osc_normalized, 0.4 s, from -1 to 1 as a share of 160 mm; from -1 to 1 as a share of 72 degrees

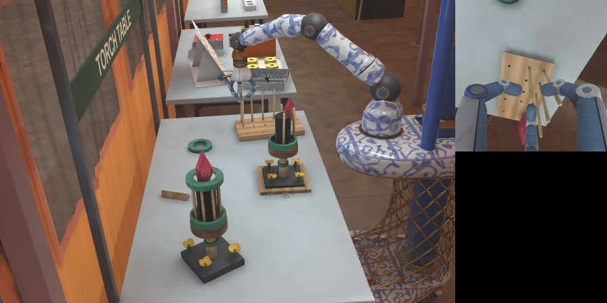R 568 -288 156, 0 -1 -100, -19 -98 1, 34, tips 0 -25 132, 22 13 132, -22 13 132. Base. Camera 618 1648 985, 1 -87 -49, -100 2 -6

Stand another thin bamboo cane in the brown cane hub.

[0.002, -0.001, -0.020, 0.000, 0.000, 0.000, 0.69, 0.000, 0.011, 0.000, -0.028, -0.018, 0.000, 0.028, -0.020, 0.000, 0.000, 0.000, 0.000]
